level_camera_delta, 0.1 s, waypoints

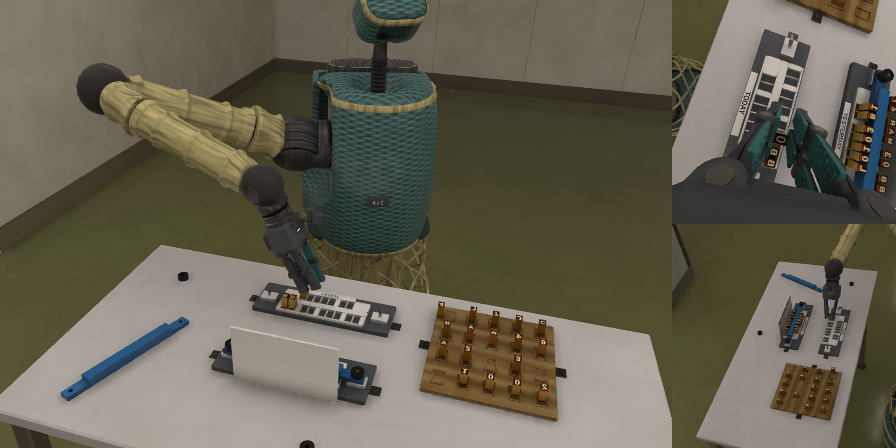R -40 725 1048, 41 90 -13, -27 -1 -96, 18. Base. Camera 1703, 1 49 87, 100 -2 0

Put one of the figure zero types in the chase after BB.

R499524500501499500482 B500500500
